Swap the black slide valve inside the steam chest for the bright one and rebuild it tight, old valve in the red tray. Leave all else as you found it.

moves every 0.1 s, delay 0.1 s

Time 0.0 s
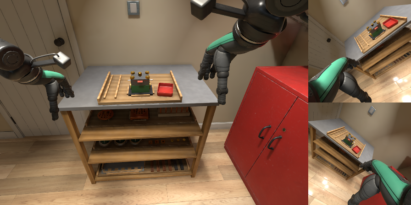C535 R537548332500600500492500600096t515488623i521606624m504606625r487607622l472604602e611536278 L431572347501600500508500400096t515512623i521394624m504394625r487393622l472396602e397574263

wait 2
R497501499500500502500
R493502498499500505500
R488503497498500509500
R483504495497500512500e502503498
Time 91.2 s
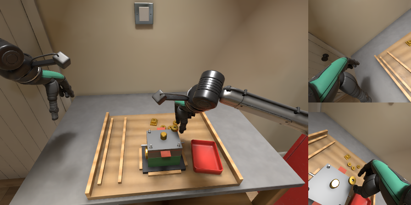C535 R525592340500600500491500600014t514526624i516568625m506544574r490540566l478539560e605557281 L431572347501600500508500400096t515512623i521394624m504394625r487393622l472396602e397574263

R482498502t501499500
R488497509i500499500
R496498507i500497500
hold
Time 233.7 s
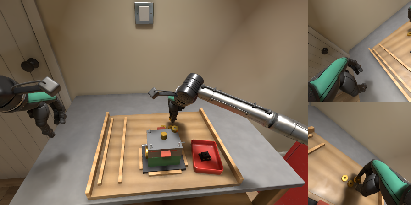C535 R519600364500600501491499600007t515531624i515564625m506545563r490542557l478541551e591560291 L431577327500600500510500400035t515478625i524428626m507428626r490459566l479461559e377552240

R472469463r499501499
R470474461e489491508 L500500500
R470480460e486492508
R473488464
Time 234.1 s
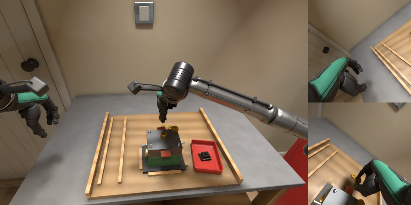C535 R507588349500600501491499600008t515531624i515564625m506545563r490543556l478541551e587557294 L429577327500600500510500400035t515478625i524428626m507428626r490459566l479461559e377551239

R479495472
R488499484 L500500500
hold
hold
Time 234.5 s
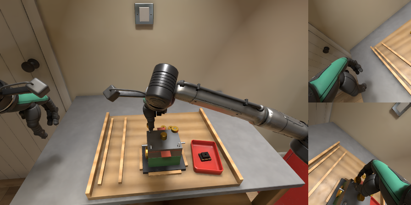C535 R500586339500600500491500600008t515531624i515564625m506545563r490543556l478541551e583557296 L429577327500600500510500400035t515478625i524428626m507428626r490459566l479461559e377551239

hold
R500500500
R500502500
R500504499
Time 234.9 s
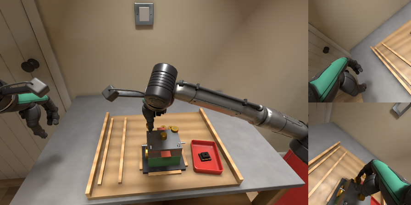C535 R500587339500600500491500600008t515531624i515564625m506545563r490543556l478541551e583558295 L429577327500600500510500400035t515478625i524428626m507428626r490459566l479461559e377551239

R500505499
R499505500
R500505500
R500505500
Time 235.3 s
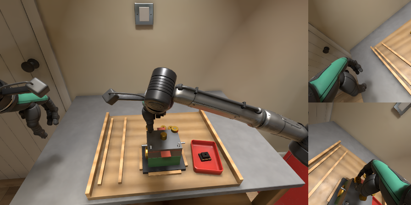C535 R499589339500600500491500600008t515531624i515564625m506545563r490543556l478541551e583559295 L429577327500600500510500400035t515478625i524428626m507428626r490459566l479461559e377551239

R500504500
R500503500
R500503499
R500503500
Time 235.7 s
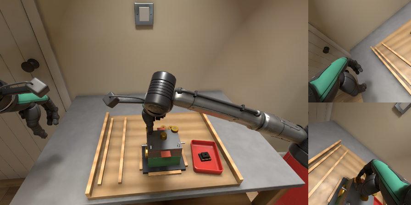C535 R499591339500600500491500600008t515531624i515564625m506545563r490543556l478541551e583560295 L429577327500600500510500400035t515478625i524428626m507428626r490459566l479461559e377551239

R500502500
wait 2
Rt501508498i501492498
Rt500503499i500497499
Rt500499500i500501500
Rt500499500i500501500
Rt500498500i500502500
Rt500499500
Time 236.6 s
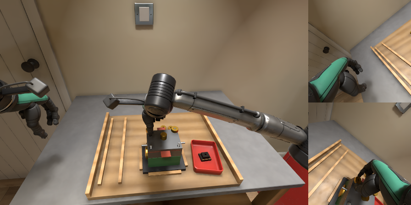C535 R499591339500600500491500600012t514528624i515566625m506545563r490543556l478541551e583560295 L429577327500600500510500400035t515478625i524428626m507428626r490459566l479461559e377551239

hold
R500501500t500498500m500499503r500499502l500499502
Rm500499507r501497503l501497503
R501501498t501498500i500501500m500498507r500498506l501498505
R502500494m500500506r500499504
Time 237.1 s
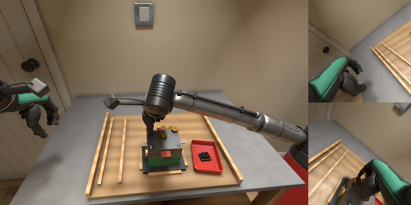C535 R499592339500600500491500600013t514527624i515567625m507543569r490540559l479539554e584560295 L429577327500600500510500400035t515478625i524428626m507428626r490459566l479461559e377551239

R509500488m500500505
R517500486m500500502r500500502l500500502
R514500505i500496500m500500502r500500502
R504500527i501493500r500500502l500500502e498495503
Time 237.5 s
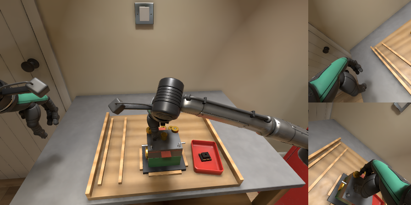C535 R504592335500600500491500600016t515526624i515571625m507543573r490540563l478539557e587560293 L429577327500600500510500400035t515478625i524428626m507428626r490459566l479461559e377551239

R491499523i500497500r500500502
R482500504i500499500r500500502l501500502
R477499500i500501500r500500502
R476499506
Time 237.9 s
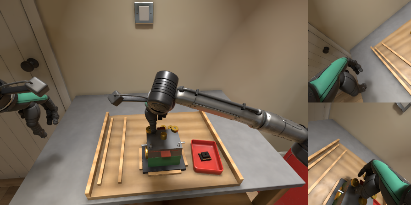C535 R499592342500600499491501600020t509520624i515567625m507543574r490540565l479539559e582559295 L429577327500600500510500400035t515478625i524428626m507428626r490459566l479461559e376551239

R483499493t508506500
R494500474t507511500
R509500478t502506500
R519499496t499501500
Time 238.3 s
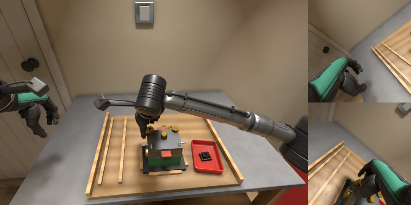C535 R496592336500600500491500600014t517527625i515568626m507543574r490540566l479539560e581560295 L429577327500600500510500400035t515478625i524428626m507428626r490459566l479461559e377551239

R524499499e521496492
R524501492
R516501506t499499500i499494499
R504500526i500493499
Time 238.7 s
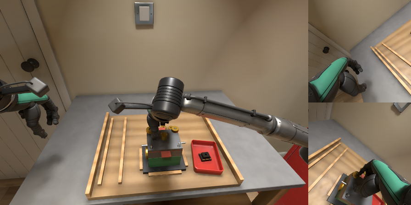C535 R504592337500600500491500600015t516526625i515569626m507543574r490540566l479539560e588560293 L429577327500600500510500400035t515478625i524428626m507428626r490459566l479461559e376551239

R491499523i500497500
R482500504i500499500
R477500500i500501500
R476499506
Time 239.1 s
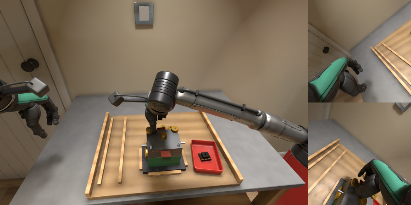C535 R499592342500600499491501600020t509520625i515567625m507543574r490540566l479539560e582560295 L429577327500600500510500400035t515478625i524428626m507428626r490459566l479461559e376551239

R483499493t507506500
R494500474t507511499e501500500
R508500478t503506499
R519499496t500501500
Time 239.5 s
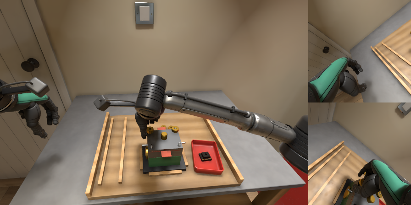C535 R496592336500600500491500600014t517527624i515568625m507543574r490540566l479539560e581560296 L429577327500600500510500400035t515478625i524428626m507428626r490459566l479461559e377551239

R524499499t498499500
R525500493
R516500506i500494499
R504500526i500492499
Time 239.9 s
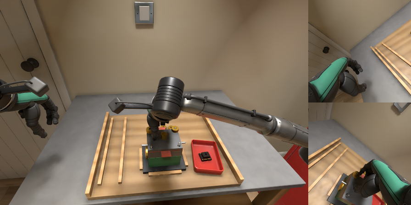C535 R504591335500600500491500600016t515526624i515571626m507543574r490540566l479539560e588560293 L429577327500600500510500400035t515478625i524428626m507428626r490459566l479461559e377551239

R491499523i500498500
R482500504
R477500500i500501500e480497508
R476500506
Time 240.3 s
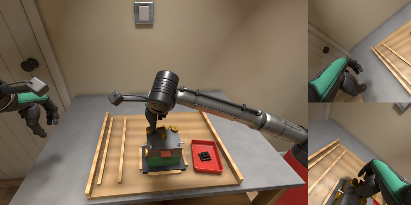C535 R499592342500600499491501600020t510520625i515567626m507543574r490540566l479539560e582560295 L429577327500600500510500400035t515478625i524428626m507428626r490459566l479461559e376551239

R483499493t507506500
R494500474t506511499
R508500478t502506499
R519499497t500501500
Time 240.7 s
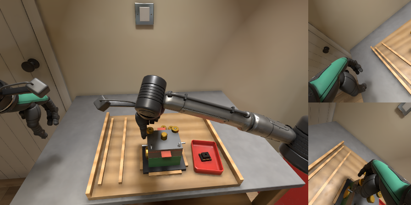C535 R496592336500600500491500600013t516527624i515568625m507543574r490540566l479539560e581560295 L429578327500600500510500400035t515478625i524428626m507428626r490459566l479461559e377551239

R524500499t499499500
R525501493
R516501506t499499500i500495499e513496496
R504499527i500493499
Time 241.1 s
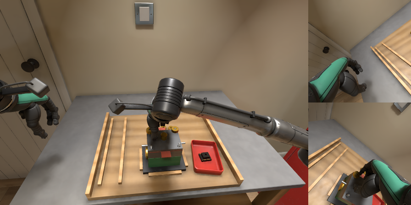C535 R504592337500600500491500600015t516526624i515569625m507543574r490540566l479539560e588560292 L429577327500600500510500400035t515478625i524428626m507428626r490459566l479461559e376551239

R491499523i500498500
R483500503
R486500492
R492499494
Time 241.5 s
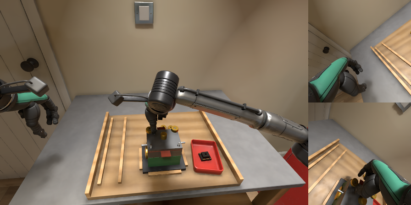C535 R500591341500600500491500600017t511523624i515568626m507543574r490540566l479539560e584559295 L429577327500600500510500400035t515478625i524428626m507428626r490459566l479461559e377551239

Rt505503500
hold
Rt503504500
Rt502504499
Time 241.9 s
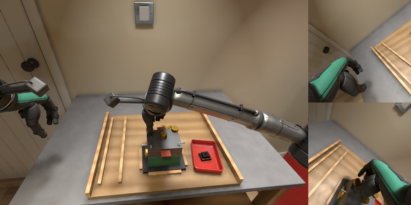C535 R499591341500600500491500600017t515523625i515568626m507543574r490540566l479539560e583559295 L429577327500600500510500400035t515478625i524428626m507428626r490459566l479461559e377551239

R496500504t502505499
R487500511t501505499
R484499505
R490499483t500509499
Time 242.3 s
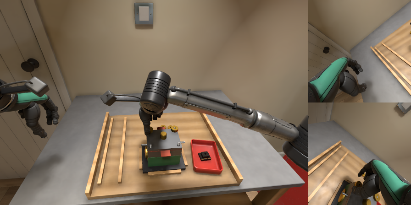C535 R496591343500600500491500600019t517521625i515568626m507543574r490540566l479539560e581559296 L429577327500600500510500400035t515478625i524428626m507428626r490459566l479461559e376551240

R502500473t499507499
R515500487t498500500
R522499500t499497500
R524500495e523496491
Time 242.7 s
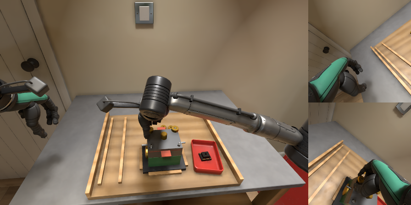C535 R499591337500600500491499600014t516528624i515571626m507543574r490540566l479539560e584560295 L429577327500600500510500400035t515478625i524428626m507428626r490459566l479461559e377551239

R520501497
R511500517i500493499
R498500527
R485500513i500499500
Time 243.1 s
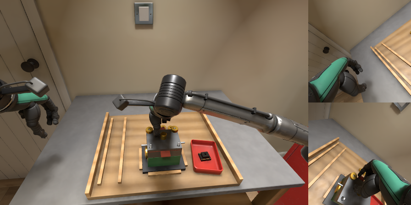C535 R504592342500600500491500600014t515526624i515567625m507543574r490540566l479539560e587559294 L429577327500600500510500400035t515478625i524428626m507428626r490459566l479461559e376551239

R478500500i500501500
R476499504
R479499501
R488499482t507510500
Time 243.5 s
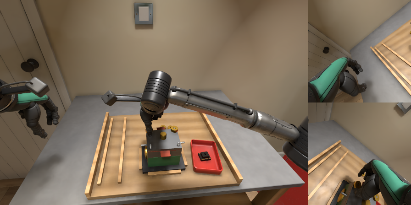C535 R495592343500600500491500600021t514519625i515568625m507543574r490540566l479539560e579560297 L429577327500600500510500400035t515478625i524428626m507428626r490459566l479461559e376551240

R501500474t504510499
R514500488t501502500e516498495
R522499500t499499500
R525500495
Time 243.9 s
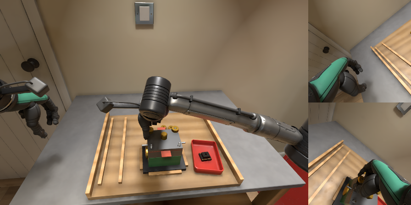C535 R499591337500600500491500600015t516527624i515571626m507543574r490540566l479539560e584559295 L429577327500600500510500400035t515478625i524428626m507428626r490459566l479461559e377551239

R521500497
R511500517i500493499
R498499527
R485500513i500499500
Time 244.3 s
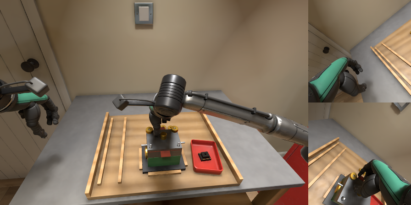C535 R504591341500600500491500600014t516526624i515568625m507543574r490540566l479539560e588560293 L429577327500600500510500400035t515478625i524428626m507428626r490459566l479461559e376551239

R478500500
R476499504
R479499501t506504500
R488499482t507510499e495499502
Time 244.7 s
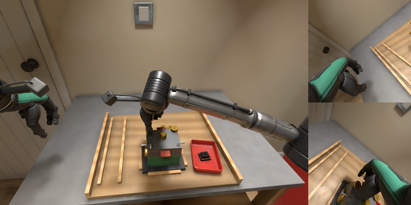C535 R496592343500600499491501600023t512517625i515568626m507543574r490540566l479539560e581560296 L429577327500600500510500400035t515478625i524428626m507428626r490459566l479461559e376551240

R501500474t504510499
R515500488t501502500
R522499500t499499500
R525500495
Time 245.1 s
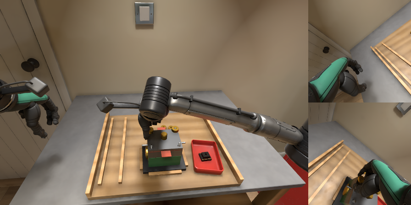C535 R499591337500600500491500600015t516527624i515571626m507543574r490540566l479539560e584560295 L429577327500600500510500400035t515478625i524428626m507428626r490459566l479461559e377551239

R521500497
R511500517i500493499
R498499527
R485500513i500499499
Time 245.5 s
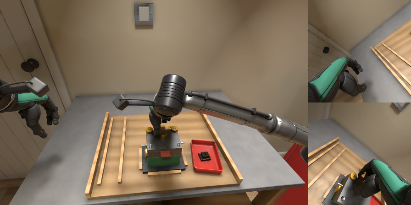C535 R504591342500600500491500600014t515526624i515567625m507543574r490540566l479539560e586560294 L429577327500600500510500400035t515478625i524428626m507428626r490459566l479461559e376551239

R478500500i500501500
R476500504e478497509
R479499501
R488499482t508510500
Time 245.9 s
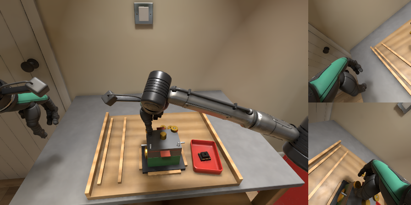C535 R495592343500600500491500600022t513519625i515568625m507543574r490540566l479539560e579559297 L429577327500600500510500400035t515478625i524428626m507428626r490459566l479461559e376551240

R501501473t505510499
R514500488t501503500
R522499500t499499500
R525500495t498498500
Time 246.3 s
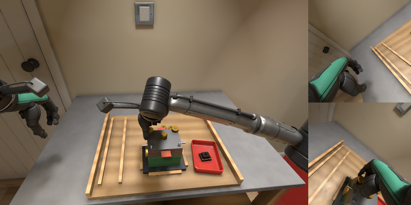C535 R499591337500600500491500600015t517527624i515571626m507543574r490540566l479539560e584560295 L429577327500600500510500400035t515478625i524428626m507428626r490459566l479461559e377551239

R521500497i499496499
R511500518i500493499e506495499
R498499527i500495499
R485500513i500499500
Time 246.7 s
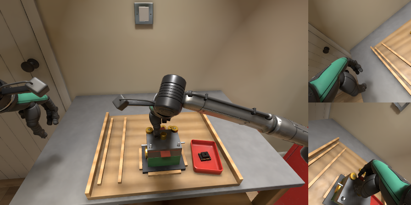C535 R504591341500600500491500600015t515526624i515568625m507543574r490540566l479539560e588560293 L429577327500600500510500400035t515478625i524428626m507428626r490459566l479461559e376551239

R482500496
hold
hold
Rt504504500
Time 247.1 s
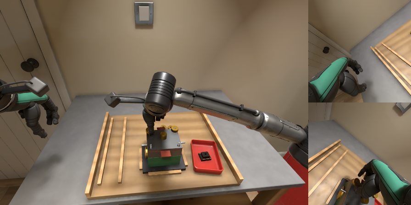C535 R499591341500600500491500600017t513523625i515568625m507543574r490540566l479539560e583559295 L429577327500600500510500400035t515478625i524428626m507428626r490459566l479461559e377551239

R499500500t504504500
R495500504t503505500
R486500511
R484500506t501506499
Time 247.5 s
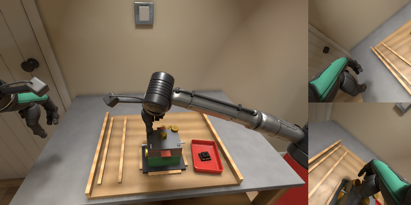C535 R497592342500600500491500600020t516520626i515568625m507543574r490540566l479539560e580559296 L429577327500600500510500400035t515478625i524428626m507428626r490459566l479461559e376551239

R491500484t501509498
R503500474t500506498
R514499487t499500500
R521499500t498497501
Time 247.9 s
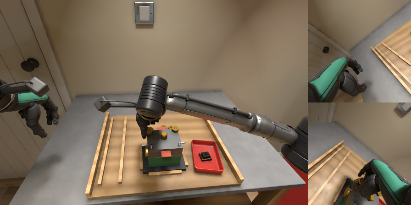C535 R497591337500600500491500600011t517529624i515568625m507543574r490540566l479539560e582560295 L429577327500600500510500400035t515478625i524428626m507428626r490459566l479461559e377551239

R524500496e523497491
R521501498
R511500515i500495499
R498499524
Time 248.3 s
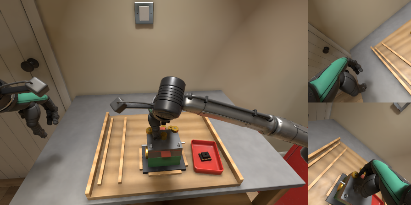C535 R504592339500600500491500600015t515526625i515568625m507543574r490540566l479539560e588560293 L429577327500600500510500400035t515478625i524428626m507428626r490459566l479461559e376551239

R485499511
R479500500
R476500503
R479499501t505503499
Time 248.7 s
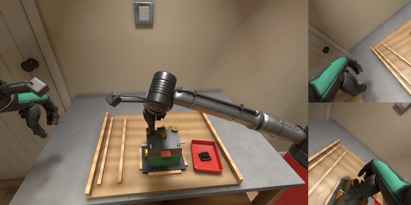C535 R497592342500600499491501600021t510519625i515568625m507543574r490540566l479539560e581560296 L429577327500600500510500400035t515478625i524428626m507428626r490459566l479461559e376551239

R488499484t506508499
R502500477t503507499e507499498
R515500489t500502500
R522499500t499500500
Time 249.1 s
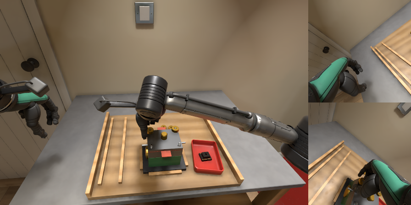C535 R497591336500600500491500600014t516527624i515568625m507543574r490540566l479539560e582560295 L429577327500600500510500400035t515478625i524428626m507428626r490459566l479461559e377551239

R524500496t499499500
R520501498i500497500
R511500515i501494499
R499499524
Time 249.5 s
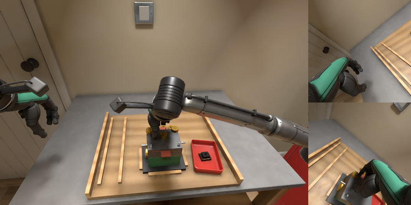C535 R504591339500600500491500600014t515526624i515568625m507543574r490540566l479539560e588560293 L429577327500600500510500400035t515478625i524428626m507428626r490459566l479461559e376551239

R486499511i500499500
R479500500
R476500503i500501500
R479499501t505503500
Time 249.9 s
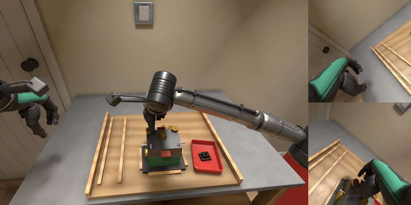C535 R498592342500600499491501600021t509519625i515568625m507543574r490540566l479539560e581560296 L429577327500600500510500400035t515478625i524428626m507428626r490459566l479461559e376551239

R488499484t508508500e494498502
R501500477t505508499
R514500489t501502500
R521500500t499500500
